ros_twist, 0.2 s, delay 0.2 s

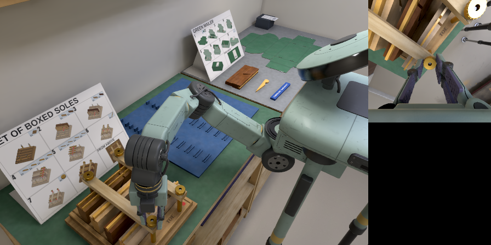R 384 491 167, 0 -1 -100, -80 -60 1, 28. Base. Camera 92 779 831, 44 -63 -64, -80 -59 3

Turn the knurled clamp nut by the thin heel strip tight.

twist: {linear: {x: 0.002, y: 0.000, z: 0.000}, angular: {x: 0.00, y: 0.00, z: 0.00}}
gripper: {position: 0.044}
cmd_vel: {linear: {x: 0.000, y: 0.000}, angular: {z: 0.00}}
